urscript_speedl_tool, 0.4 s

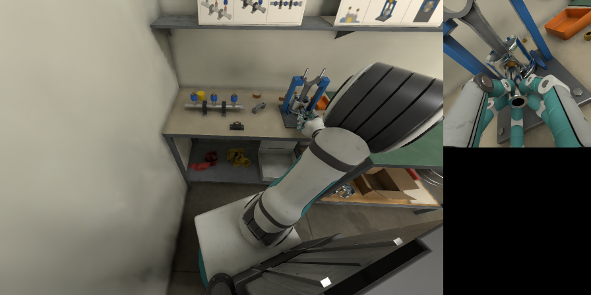R 427 506 577, 5 23 97, -1 97 -23, 22, tips 0 -19 146, 17 -6 146, 11 15 145, -12 16 145, -18 -6 146. Base. Camera 571, 0 80 61, 100 0 0

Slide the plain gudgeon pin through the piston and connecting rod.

speedl(in_tool([0.000, -0.003, 0.014, 0.00, 0.00, 0.00]), a=5)
rq_move(243)
set_thumb([0.000, 0.000, 0.000])
set_index([0.000, 0.000, 0.000])
set_middle([0.000, 0.000, 0.000])
set_ring([0.000, 0.000, 0.000])
set_little([0.000, 0.000, 0.000])
set_base([0.000, 0.000, 0.000])
